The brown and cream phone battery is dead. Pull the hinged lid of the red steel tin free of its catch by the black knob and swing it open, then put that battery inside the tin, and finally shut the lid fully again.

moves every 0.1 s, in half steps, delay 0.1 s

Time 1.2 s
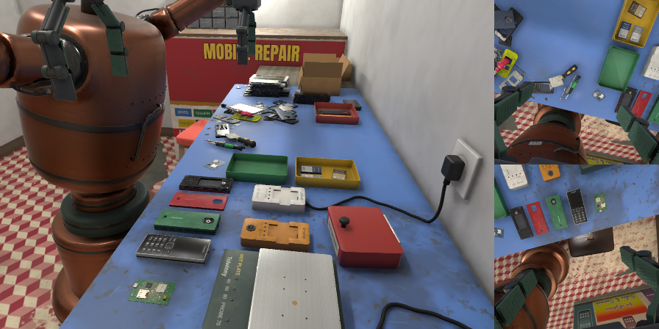C527 R441528372500600500486500401138e367503343 L497535472500600500486500401138e493483560

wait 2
R502500499
R505504496499502498500
R512506492501504496500
R517510486500506494500e497512497
R522512483501508491500e496518495
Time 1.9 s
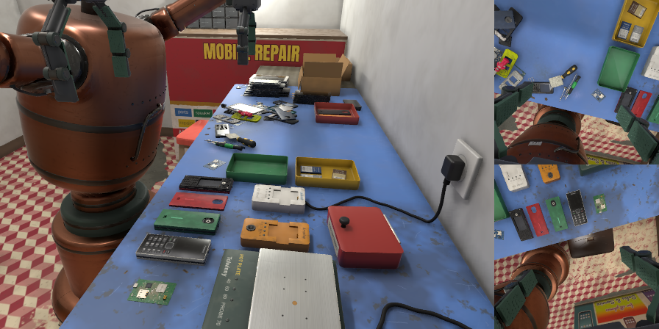C527 R442529371501600500485500401138e367503343 L497535472500600500486500401138e493483560

R527516479501508489500e496520495
R531520478500510487500e494520495
R535524472500510487500e498524494
R540526468502510485500e498526494
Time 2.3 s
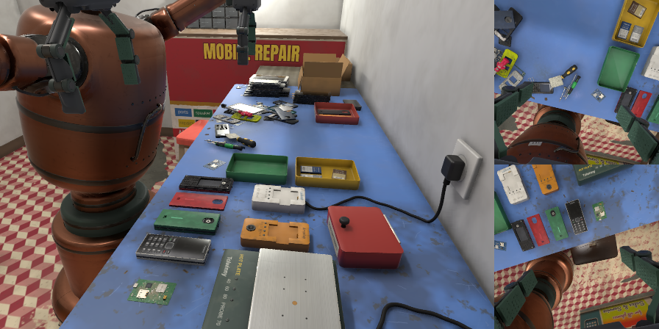C527 R446532368507600501480502402138e366506342 L497535472500600500486500401138e493483560

R546530465501510483500e498532492
R549532462500512481500e498536492
R553536462500512481500e501540491
R559538461500512481500e503542491 L499500503
